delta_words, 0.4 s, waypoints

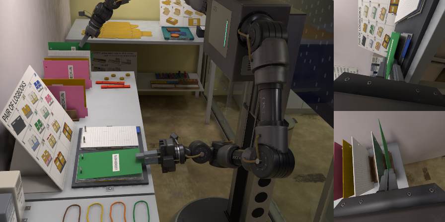R -416 588 1866, -57 82 -7, -13 -1 99, 1. L -59 724 1046, -99 10 -13, 10 99 1, 14. Base. Camera 1616, 2 46 89, 100 -5 0

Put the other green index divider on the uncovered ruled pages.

R up 100 near 1 tipaway 0 close 1 L right 43 up 38 away 11 tipaway 1 B500500500
